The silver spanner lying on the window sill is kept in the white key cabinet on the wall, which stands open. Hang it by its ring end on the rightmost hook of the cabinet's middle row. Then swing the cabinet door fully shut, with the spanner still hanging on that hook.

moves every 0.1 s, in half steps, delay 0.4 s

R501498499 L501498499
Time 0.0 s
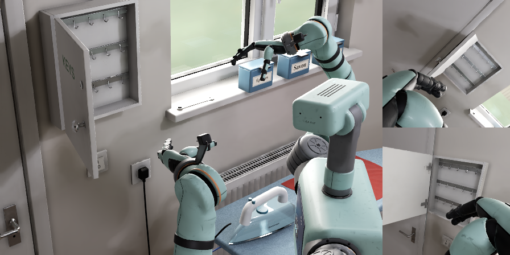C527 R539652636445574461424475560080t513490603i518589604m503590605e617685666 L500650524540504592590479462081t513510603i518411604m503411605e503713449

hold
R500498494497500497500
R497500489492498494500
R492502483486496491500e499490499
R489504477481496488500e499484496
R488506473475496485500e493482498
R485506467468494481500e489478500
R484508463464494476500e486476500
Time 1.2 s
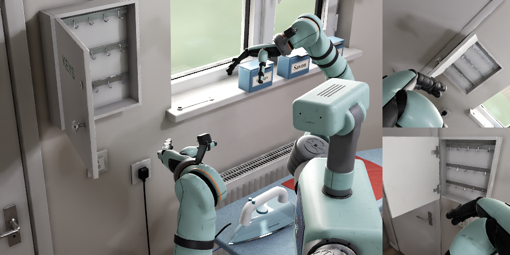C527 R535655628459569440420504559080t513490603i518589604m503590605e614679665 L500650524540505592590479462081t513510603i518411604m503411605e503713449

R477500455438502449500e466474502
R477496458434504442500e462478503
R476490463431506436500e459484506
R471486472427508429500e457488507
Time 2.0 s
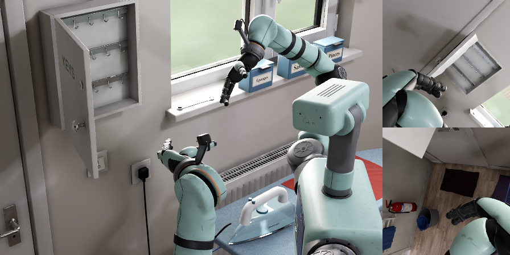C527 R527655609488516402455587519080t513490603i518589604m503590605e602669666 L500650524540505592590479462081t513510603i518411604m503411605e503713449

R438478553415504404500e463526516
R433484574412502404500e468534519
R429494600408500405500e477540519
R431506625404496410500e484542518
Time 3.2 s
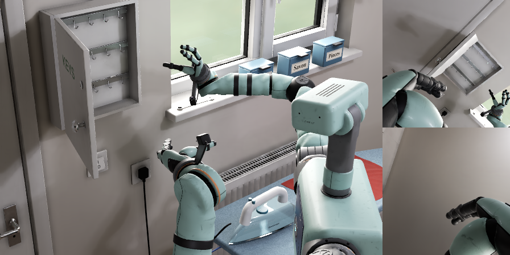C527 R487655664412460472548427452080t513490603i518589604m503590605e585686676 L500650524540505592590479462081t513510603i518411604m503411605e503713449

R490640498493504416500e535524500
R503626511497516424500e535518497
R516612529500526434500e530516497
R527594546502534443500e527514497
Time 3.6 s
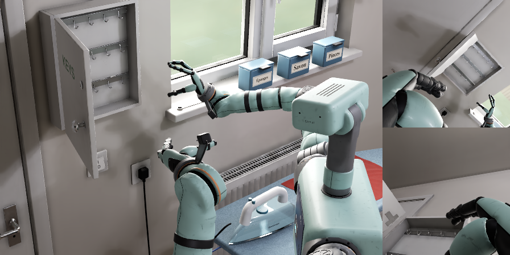C527 R483687690402504479495400502080t513490603i518589604m503590605e593694677 L500650525540505592590479462081t513510603i518411604m503411605e503713449

R535570558504542455500e528510495
R543550566507548466500
R547532571508550476500e523508495
R549512566509550486500e524504494
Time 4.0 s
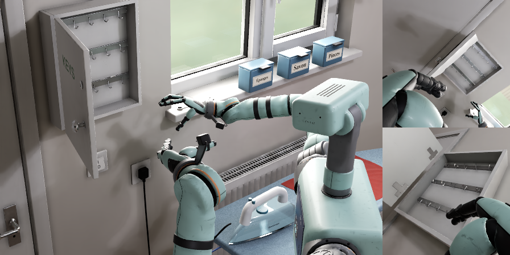C527 R484718694418556487443419510080t513490603i518589604m503590605e600700677 L500650524540505592590479462081t513510603i518411604m503411605e503713449

R550496565511550495500e520508495
R549484558514546500500e520510495
R548476551515540505500e517506495
R545470542515536508500e513502496
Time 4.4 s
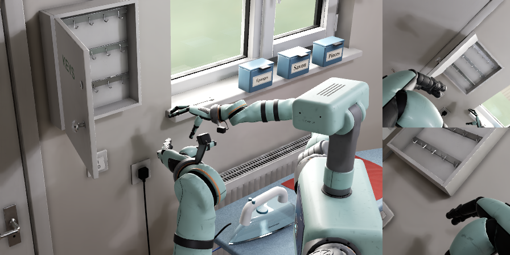C527 R493732710436576515430435531080t513490603i518589604m503590605e606702676 L500650524540505592590479462081t513510603i518411604m503411605e503713449

R541468535515532510500e513506496
R536468527515526510500e510500496
R529472519514520509500e509506497
R524476513510514507500e504506499
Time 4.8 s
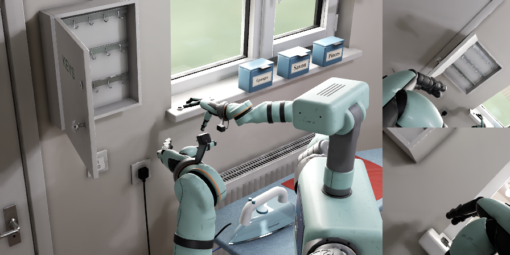C527 R504730725446573542444432547080t513490603i518589604m503590605e611703675 L500650524540505592590479462081t513510603i518411604m503411605e503713449

R518478508508510506500e506496497
R511488503506506503500
hold
hold
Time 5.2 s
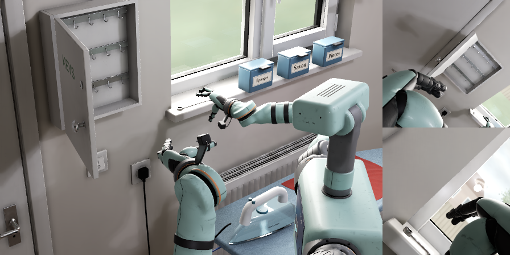C527 R513723733452563561461422549080t513490603i518589604m503590605e614704674 L500650524540505592590479462081t513510603i518411604m503411605e504712449

hold
hold
hold
hold
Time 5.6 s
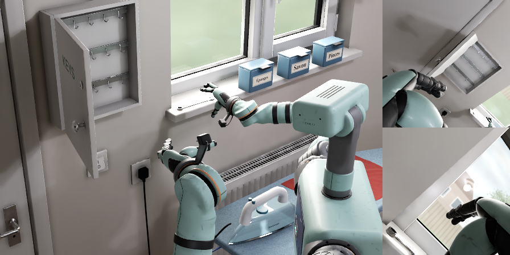C527 R515721735453560564464420548080t513490603i518589604m503590605e614704674 L500650524540505592590479462081t513510603i518411604m503411605e503713449

R503494494
R503492494
hold
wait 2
R497502497
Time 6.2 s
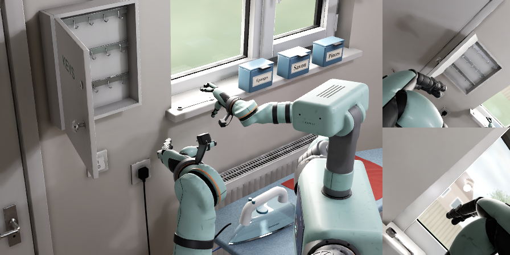C527 R515721734453560564464420548080t513490603i518589604m503590605e615704674 L500650524540505592590479462081t513510603i518411604m503411605e503713449

R487512498497502500500e484510507
R477522499494502497500e476512509
R470528501493502496500e467508512
R469532502493502496500e461496512
R469530502493500496500e459488512
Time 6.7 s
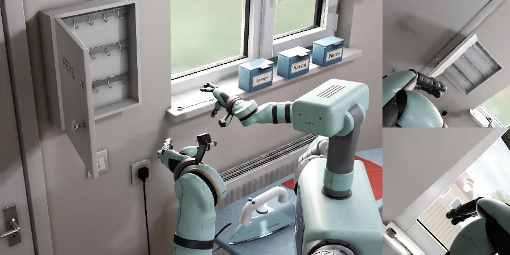C527 R514721734453560564464420548080t513490603i518589604m503590605e614704674 L500650524540505592590479462081t513510603i518411604m503411605e503713449

R469532502493500496500e457488510
R470528501493502496500
R473528501495502494500
R476526501496502496500
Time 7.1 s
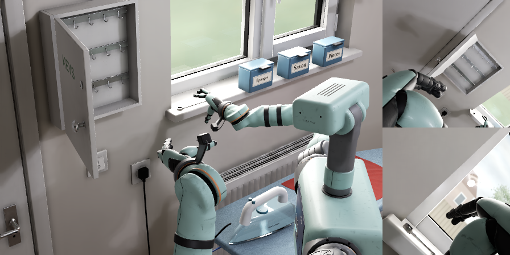C527 R507729735456565562462424553080t513490603i518589604m503590605e605705677 L500650524540505592590479462081t513510603i518411604m503411605e503713449

R482524501496502498500
R489518500
R496512498499498499500e490502501
R500506500e493502501
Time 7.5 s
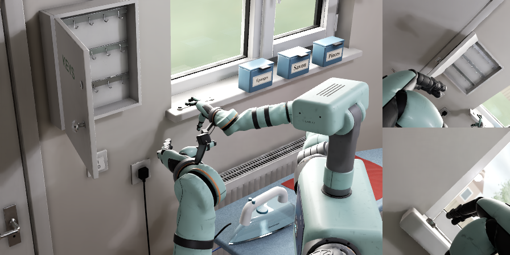C527 R501736736459569559460428556080t513490603i518589604m503590605e598703678 L500650524540505592590479462081t513510603i518411604m503411605e503713449

R499500501500500500500e493504501
R496496504e493506501
R494496508
R493496510
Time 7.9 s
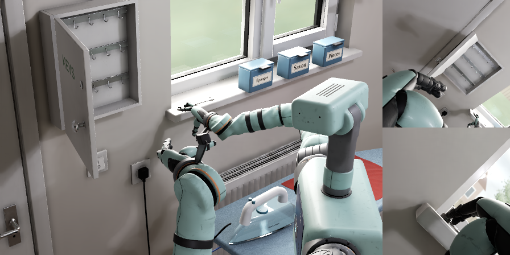C527 R498742737460571558460429558080t513490603i518589604m503590605e593705679 L500650524540505592590479462081t513510603i518411604m503411605e503713449

R494496508
R496494507
hold
hold
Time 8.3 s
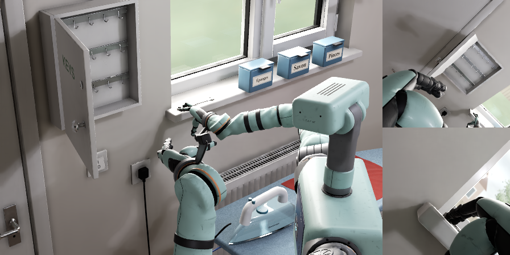C527 R496742738460571558460429558080t513490603i518589604m503590605e592706679 L500650524540505592590479462081t513510603i518411604m503411605e504713449

R504490496
R504486496
R503482494
R504482493
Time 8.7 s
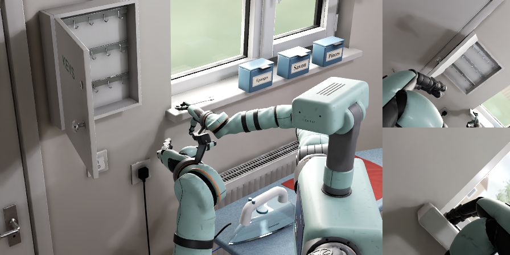C527 R495742740460571558460429558080t513490603i518589604m503590605e590708679 L500650524540505592590479462081t513510603i518411604m503411605e504713449

hold
R503494497
hold
hold
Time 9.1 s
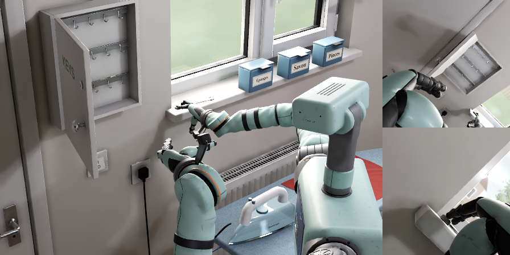C527 R495740740460571558460429558080t513490603i518589604m503590605e591706679 L500650524540505592590479462081t513510603i518411604m503411605e504713449

R508494506500498500500
R518494516500496500500
R525494526500496500500
R530494535500494500500e511490497
R533494538500492500500e510494499
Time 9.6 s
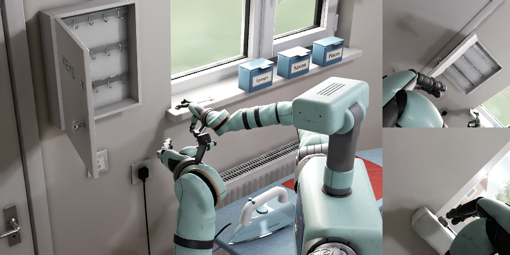C527 R495739740460571558460429558080t513490603i518589604m503590605e591705679 L500650524540505592590479462081t513510603i518411604m503411605e504713449

R533494538501492501500e514504498
R534492539501494501500e511514500
R534494539500494500500e513520499
R533494538500494500500e510522499
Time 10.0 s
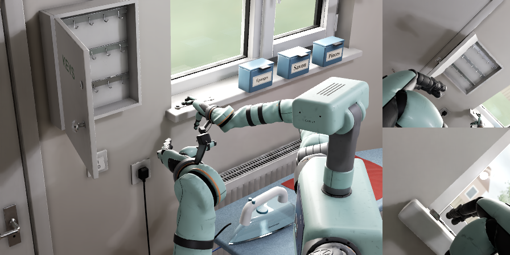C527 R500739746458571556457430557080t513490603i518589604m503590605e593703678 L500650524540505592590479462081t513510603i518411604m503411605e504713449

R533492538501492501500e506524500
R531494536501492501500e503530500 Le500502500
R530498535500494500500e497538500
R525502526500496500500
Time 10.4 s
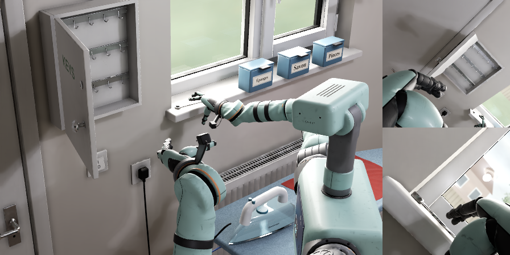C527 R507738756454571553454430554080t513490603i518589604m503590605e596706678 L500650524540505592590479462081t513510603i518411604m503411605e503713449

R516510517
R510512507
R504514499500498500500
R503510497
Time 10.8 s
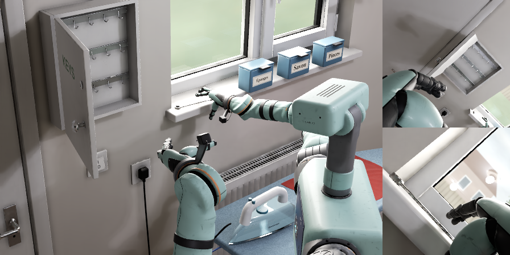C527 R513738764451571551451430552080t513490603i518589604m503590605e596711678 L500650524540505592590479462081t513510603i518411604m503411605e503713449

R502506496
R507500490
R513498485
R516498479m500498500
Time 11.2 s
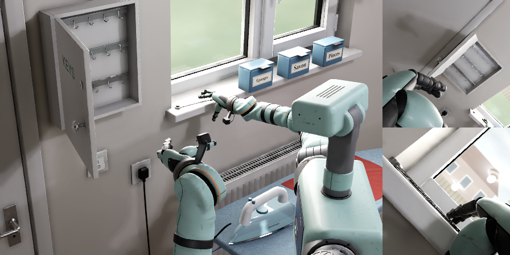C527 R515742766451571550450430551080t513490603i518589604m503590605e595718678 L500650524540505592590479462081t513510603i518411604m503411605e503713449

R518496475i500498501
R518496475m500497501
R516498476
R515498478i500498501m500497501
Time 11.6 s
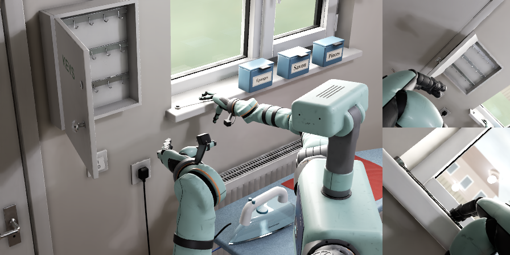C527 R516743765451571550450430551080t513490603i518590604m503591605e597718678 L500650524540505592590479462081t513510603i518411604m503411605e503713449

R512498481500500500500
R509498483
R506498486i500498501m500496500
hold
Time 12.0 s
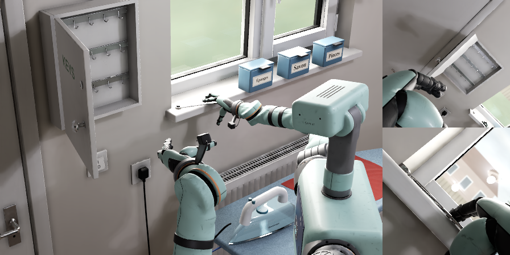C527 R519743760451571550450429551080t513490603i518590604m503591605e604716676 L500650524540505592590479462081t513510603i518411604m503411605e503713449

R502496496i500497501
R501490499
R500484500
R500480500
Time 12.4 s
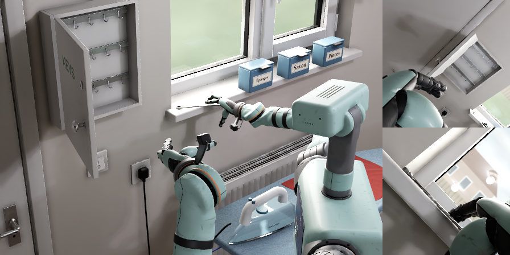C527 R521743757451571551451429551080t513490603i518590604m503590605e608715675 L500650524540505592590479462081t513510603i518411604m503411605e503713449

R500480500501500501500t500502500i500499500m500499500
R500484500503500503500t500503501i500497501m500499500
R500488500505500506500t500511503i500492502m500494501
R501490501507498507500t500505501i500498500m500499500
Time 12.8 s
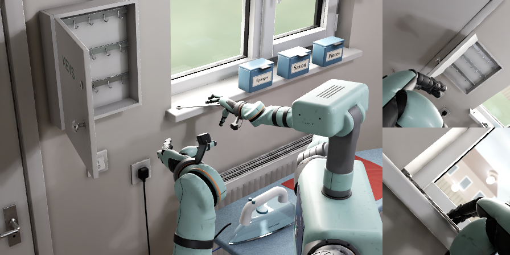C527 R521742757451571550450430551080t513490603i518587605m503587605e608713676 L500650524540505592590479462081t513510603i518411604m503411605e503713449

R501492501508498509500t500511502i500495501m500498500
R501492499510498510500t500499499i500503499m500499499
R503492497510498510500t500501499i500498499m500496500
R503492497511498512500t500500499m500495500
